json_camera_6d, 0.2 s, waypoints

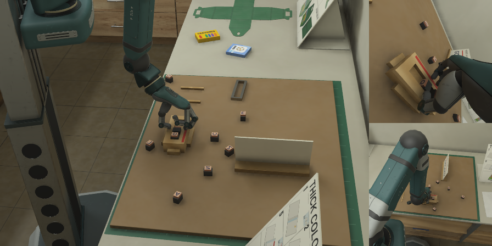R -22 23 1505, 0 95 30, 98 5 -17, 21, tips 17 22 106, 17 72 108, 6 43 75. Base. Camera 960, -6 -80 -59
{"arm": {"position": [-0.022, 0.023, 1.505], "rotation": [0.178, -0.300, 0.937, 0.984, 0.054, -0.170], "gripper": 0.021, "thumb": [0.017, 0.022, 0.106], "index": [0.017, 0.072, 0.108], "middle": [0.006, 0.043, 0.075]}, "base": [0.000, 0.000, 0.000]}

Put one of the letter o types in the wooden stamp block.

{"arm": {"position": [-0.021, 0.027, 1.507], "rotation": [0.181, -0.314, 0.932, 0.983, 0.059, -0.171], "gripper": 0.022, "thumb": [0.017, 0.021, 0.106], "index": [0.017, 0.072, 0.108], "middle": [0.006, 0.043, 0.074]}, "base": [0.001, 0.000, -0.001]}
